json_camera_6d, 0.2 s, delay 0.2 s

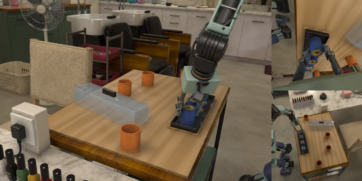R 178 67 869, -6 65 76, -100 -2 -7, 48. Base. Camera 443, 4 -93 -37
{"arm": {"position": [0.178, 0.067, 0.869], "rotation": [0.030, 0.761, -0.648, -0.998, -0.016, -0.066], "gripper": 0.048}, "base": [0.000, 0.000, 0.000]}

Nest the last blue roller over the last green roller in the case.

{"arm": {"position": [0.178, 0.067, 0.869], "rotation": [0.030, 0.761, -0.648, -0.998, -0.016, -0.066], "gripper": 0.061}, "base": [0.000, 0.000, 0.000]}
